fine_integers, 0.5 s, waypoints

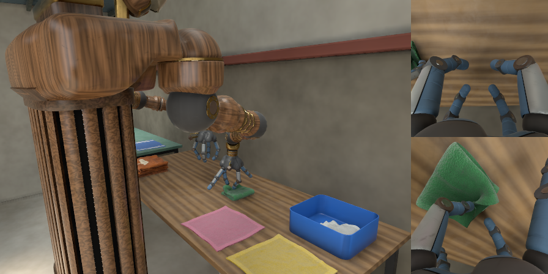R 708 271 45, 1 9 -100, 12 99 9, 39, tips 0 -29 179, 146 0 158, 0 29 179, -146 0 158. L 729 505 149, 0 0 -100, -61 79 0, 70, tips 0 45 179, 45 0 179, 0 -45 179, -45 0 179. Base. Camera -314 -770 649, 62 76 -22, 77 -64 -4
70818,27147,4463,1957,31297,1478,3867,0,-2926,17879,14582,-21,15780,-36,2901,17925,-14613,-2,15750,72922,50492,14906,10147,-29704,57,6994,0,4490,17861,4453,-6,17882,15,-4465,17881,-4459,-11,17872,0,0,0

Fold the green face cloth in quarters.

70968,28899,6365,1951,31091,3044,3889,0,-2866,17860,14621,-24,15755,-64,2938,17927,-14607,-2,15764,72921,50489,14905,10145,-29704,54,7001,0,4500,17860,4467,-6,17876,15,-4478,17876,-4472,-12,17866,-1,1,-1
